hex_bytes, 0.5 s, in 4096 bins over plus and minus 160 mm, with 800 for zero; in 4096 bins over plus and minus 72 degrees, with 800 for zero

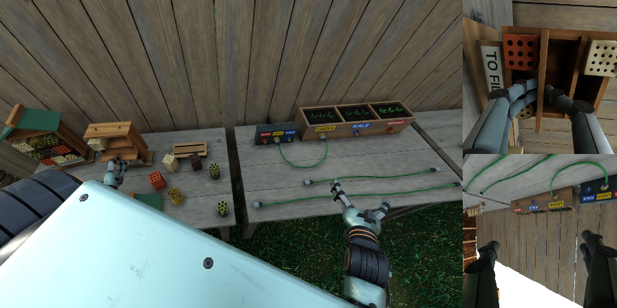R 414 544 214, 45 28 85, -89 7 45, 126, tips 0 -75 146, 12 74 147, -12 74 147. L -533 709 449, -11 3 99, -1 -100 3, 6, tips 0 13 146, 12 -10 147, -12 -10 146. Base. Camera 841, 0 83 56, 100 0 0

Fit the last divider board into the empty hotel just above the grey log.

8007FE7FB8008008000008008008008008008008008008007FD80B91C800800800FFF80074C7A080089F7BE80089C7B6800800800
